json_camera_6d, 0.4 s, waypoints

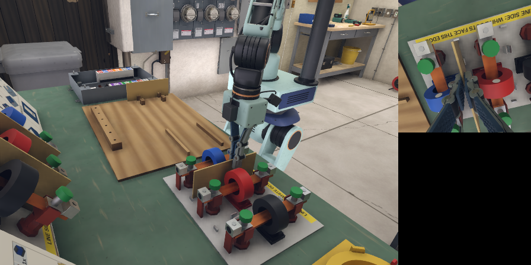R 96 72 715, -6 88 48, 52 44 -73, 3. Base. Camera 491, 5 -87 -48
{"arm": {"position": [0.096, 0.072, 0.715], "rotation": [0.852, -0.201, 0.483, 0.519, 0.437, -0.734], "gripper": 0.003}, "base": [0.000, 0.000, 0.000]}

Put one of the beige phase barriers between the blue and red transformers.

{"arm": {"position": [0.095, 0.074, 0.715], "rotation": [0.852, -0.203, 0.483, 0.520, 0.436, -0.734], "gripper": 0.000}, "base": [0.000, 0.000, 0.000]}
